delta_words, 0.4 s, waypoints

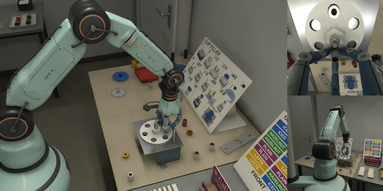R 84 798 806, -1 100 0, 27 1 96, 30, tips 0 -23 147, 20 11 147, -20 12 147. Base. Camera 1727, -1 62 78, 100 2 0

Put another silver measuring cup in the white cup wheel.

R left 4 up 32 away 3 ccw 2 close 1t500500500i500500500m500500500 B500500500
